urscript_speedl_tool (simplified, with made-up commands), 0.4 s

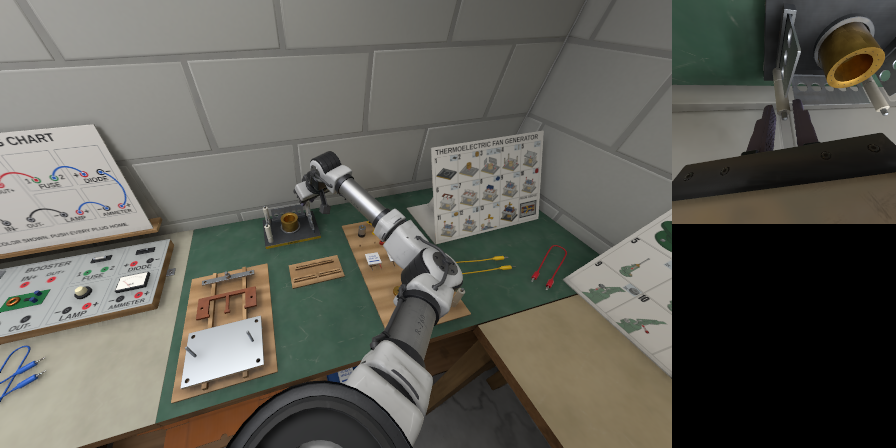R -98 518 661, -32 84 44, -81 0 -59, 23. Base. Camera 594, 0 69 72, 100 0 0

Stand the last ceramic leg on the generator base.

speedl(in_tool([-0.009, 0.001, -0.015, 0.00, 0.00, 0.00]), a=5)
rq_move(187)
set_base([0.000, 0.000, 0.000])
